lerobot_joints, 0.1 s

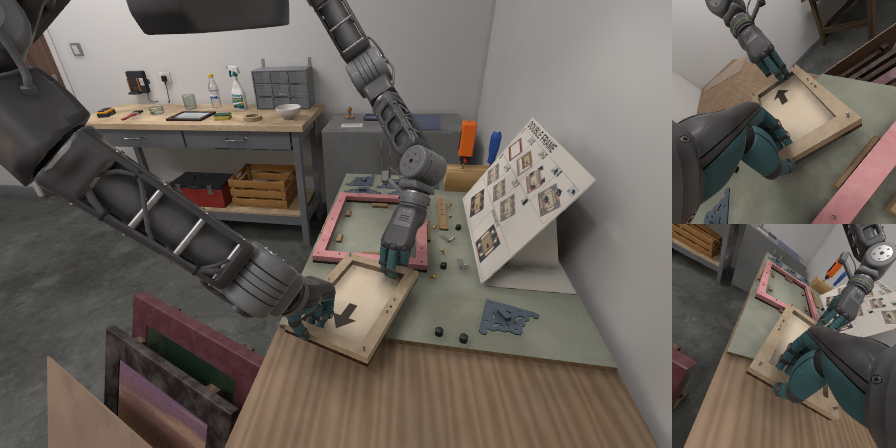R joints 42 62 -96 85 129 -31 -105, 340 -311 916, 0 1 -100, 6 100 1, 17, tips 15 31 124, 24 62 126, 6 63 125, -10 42 56. L joints 31 6 -67 59 67 -47 -60, 419 -90 915, 0 0 -100, 5 100 0, 17, tips 15 -30 124, 24 -61 126, 6 -62 125, -10 -42 56. Torso joints 649. Base. Camera 598 -671 1392, -41 75 -52, 89 45 -5
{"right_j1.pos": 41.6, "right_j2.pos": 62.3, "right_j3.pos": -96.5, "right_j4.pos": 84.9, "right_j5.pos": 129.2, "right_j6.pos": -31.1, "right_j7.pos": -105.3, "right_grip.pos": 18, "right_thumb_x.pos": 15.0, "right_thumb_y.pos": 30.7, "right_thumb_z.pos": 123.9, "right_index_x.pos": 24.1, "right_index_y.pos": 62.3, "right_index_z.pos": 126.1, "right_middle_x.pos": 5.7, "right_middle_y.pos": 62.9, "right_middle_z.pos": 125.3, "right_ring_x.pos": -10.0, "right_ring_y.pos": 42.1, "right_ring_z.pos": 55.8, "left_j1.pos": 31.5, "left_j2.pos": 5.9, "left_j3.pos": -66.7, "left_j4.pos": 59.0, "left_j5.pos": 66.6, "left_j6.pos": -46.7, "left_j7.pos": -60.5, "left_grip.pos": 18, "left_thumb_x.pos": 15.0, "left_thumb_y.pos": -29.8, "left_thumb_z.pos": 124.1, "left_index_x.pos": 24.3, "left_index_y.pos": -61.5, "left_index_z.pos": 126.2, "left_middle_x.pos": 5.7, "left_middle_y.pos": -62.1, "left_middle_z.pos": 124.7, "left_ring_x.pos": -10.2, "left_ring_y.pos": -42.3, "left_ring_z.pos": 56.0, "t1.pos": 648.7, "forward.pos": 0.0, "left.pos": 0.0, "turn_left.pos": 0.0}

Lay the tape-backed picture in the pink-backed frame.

{"right_j1.pos": 44.7, "right_j2.pos": 60.8, "right_j3.pos": -100.4, "right_j4.pos": 89.3, "right_j5.pos": 123.3, "right_j6.pos": -28.0, "right_j7.pos": -98.3, "right_grip.pos": 2, "right_thumb_x.pos": 17.0, "right_thumb_y.pos": 46.1, "right_thumb_z.pos": 118.9, "right_index_x.pos": 21.7, "right_index_y.pos": 50.9, "right_index_z.pos": 122.6, "right_middle_x.pos": 6.2, "right_middle_y.pos": 54.8, "right_middle_z.pos": 122.2, "right_ring_x.pos": -10.0, "right_ring_y.pos": 42.1, "right_ring_z.pos": 55.6, "left_j1.pos": 27.5, "left_j2.pos": 14.5, "left_j3.pos": -64.9, "left_j4.pos": 70.4, "left_j5.pos": 64.0, "left_j6.pos": -47.5, "left_j7.pos": -56.4, "left_grip.pos": 2, "left_thumb_x.pos": 16.2, "left_thumb_y.pos": -45.2, "left_thumb_z.pos": 119.3, "left_index_x.pos": 22.0, "left_index_y.pos": -50.0, "left_index_z.pos": 122.8, "left_middle_x.pos": 5.5, "left_middle_y.pos": -55.0, "left_middle_z.pos": 121.6, "left_ring_x.pos": -10.2, "left_ring_y.pos": -42.4, "left_ring_z.pos": 55.9, "t1.pos": 649.4, "forward.pos": -0.1, "left.pos": 0.1, "turn_left.pos": 0.0}
